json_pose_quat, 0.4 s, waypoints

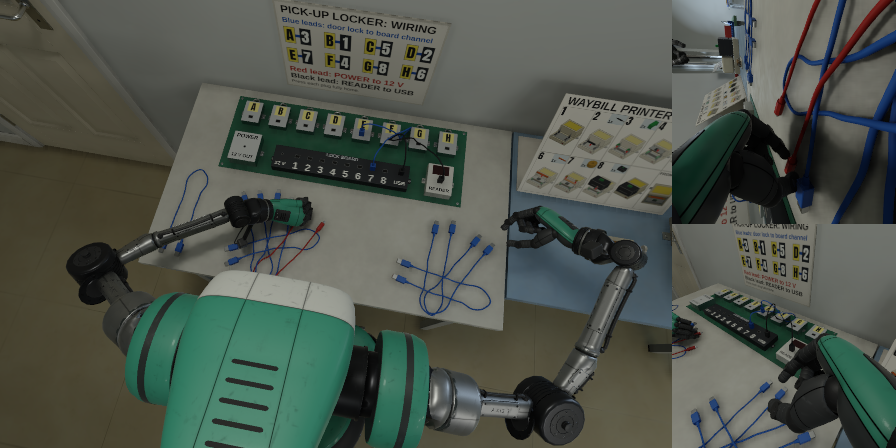R 420 -435 221, -19 60 -78, 93 35 4, 11, tips 15 28 124, 15 66 125, 7 43 74, -10 40 66, -21 40 59. L 480 77 14, 68 -19 -71, 25 97 -1, 7, tips 16 -32 124, 16 -64 124, 6 -43 73, -10 -40 65, -21 -39 58. Base. Camera 98 -89 1061, 31 6 -95, 17 -98 0
{"right": {"position": [0.420, -0.435, 0.221], "rotation": [0.261, -0.531, -0.780, -0.205], "gripper": 0.011, "thumb": [0.015, 0.028, 0.124], "index": [0.015, 0.066, 0.125], "middle": [0.007, 0.043, 0.074], "ring": [-0.010, 0.040, 0.066], "little": [-0.021, 0.040, 0.059]}, "left": {"position": [0.480, 0.077, 0.014], "rotation": [0.378, 0.117, 0.917, -0.053], "gripper": 0.007, "thumb": [0.016, -0.032, 0.124], "index": [0.016, -0.064, 0.124], "middle": [0.006, -0.043, 0.073], "ring": [-0.010, -0.040, 0.065], "little": [-0.021, -0.039, 0.058]}, "base": [0.000, 0.000, 0.000]}

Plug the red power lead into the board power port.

{"right": {"gripper": 0.012, "thumb": [0.014, 0.028, 0.124], "index": [0.015, 0.066, 0.126], "middle": [0.007, 0.044, 0.074], "ring": [-0.010, 0.039, 0.066], "little": [-0.021, 0.039, 0.059]}, "left": {"position": [0.481, 0.077, 0.013], "rotation": [0.379, 0.112, 0.917, -0.052], "gripper": 0.015, "thumb": [0.015, -0.025, 0.124], "index": [0.016, -0.068, 0.125], "middle": [0.006, -0.043, 0.075], "ring": [-0.010, -0.040, 0.067], "little": [-0.021, -0.039, 0.059]}}
